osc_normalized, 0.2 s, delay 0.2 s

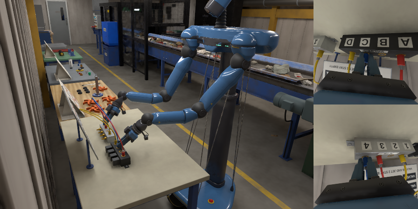R 680 -374 72, 71 13 -69, -18 98 -1, 14. L 734 -55 69, 63 -35 -69, 49 87 0, 14. Base. Camera 1264 1021 795, -55 -75 -37, -81 59 1

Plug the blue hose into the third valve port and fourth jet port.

[-0.003, 0.004, 0.050, 0.000, 0.000, 0.000, 1.00, -0.003, 0.004, 0.046, 0.000, 0.000, 0.000, 1.00, 0.000, 0.000, 0.000]
